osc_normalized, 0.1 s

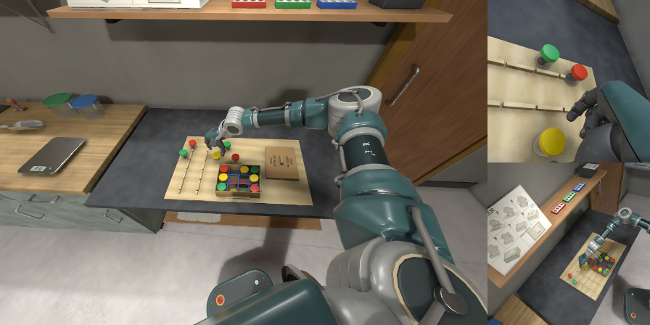R 619 -90 73, 0 0 -100, 81 59 0, 34, tips 15 13 125, 15 81 125, 7 43 74, -10 40 66, -22 39 60. Base. Head -21 52. Camera 124 -31 608, 57 -22 -79, -36 -93 0

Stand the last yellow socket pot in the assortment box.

[-0.001, 0.003, -0.035, 0.000, 0.000, 0.000, 0.38, 0.000, 0.015, 0.000, 0.000, -0.016, 0.000, 0.000, 0.000, 0.000, 0.000, 0.000, 0.000, 0.000, 0.000, 0.000, 0.000, 0.000, 0.000, 0.000, 0.000]
